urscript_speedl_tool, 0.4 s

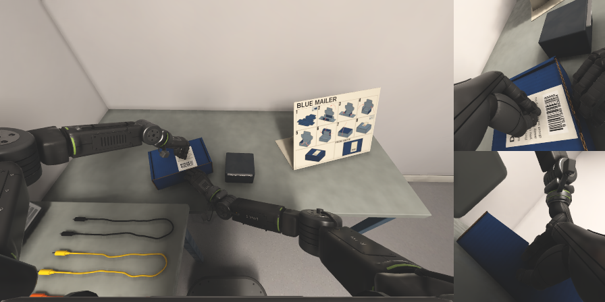R -155 619 365, -62 56 54, -43 -83 37, 13, tips 13 27 104, 18 52 106, 3 53 105, -11 53 103, -23 54 92. L -176 564 440, -4 100 -7, -74 -8 -67, 0, tips 11 -35 102, 18 -41 105, 3 -42 105, -11 -42 102, -23 -44 92. Base. Head 0 50. Camera 668, 0 77 64, 100 0 0

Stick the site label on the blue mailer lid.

speedl(in_tool([-0.001, 0.000, 0.000, 0.00, 0.00, 0.00]), a=5) # right
rq_move(214) # right
set_thumb([0.000, 0.000, 0.000]) # right
set_index([0.000, 0.000, 0.000]) # right
set_middle([0.000, 0.000, 0.000]) # right
set_ring([0.000, 0.000, 0.000]) # right
set_little([0.000, 0.000, 0.000]) # right
speedl(in_tool([-0.067, -0.083, 0.023, 0.00, 0.13, 0.01]), a=5) # left
rq_move(255) # left
set_thumb([0.000, 0.000, 0.000]) # left
set_index([0.000, 0.000, 0.000]) # left
set_middle([0.000, 0.000, 0.000]) # left
set_ring([0.000, 0.000, 0.000]) # left
set_little([0.000, 0.000, 0.000]) # left
set_base([0.000, 0.000, 0.000])
set_head([0.00, 0.00])
